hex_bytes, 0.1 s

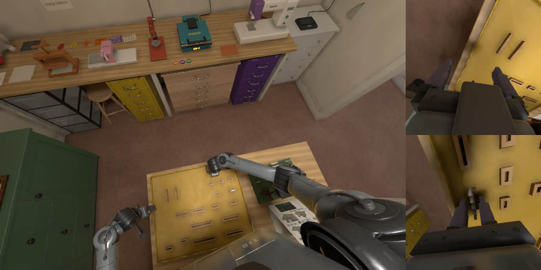R 64 1009 137, 0 100 0, 20 0 -98, 28. L -308 892 -98, 0 100 0, 89 0 45, 93. Base. Head -23 69. Camera 1050, 0 93 36, 100 0 0

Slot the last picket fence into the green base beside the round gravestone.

8017FC806800800800B50800800800800800800017800800800800800
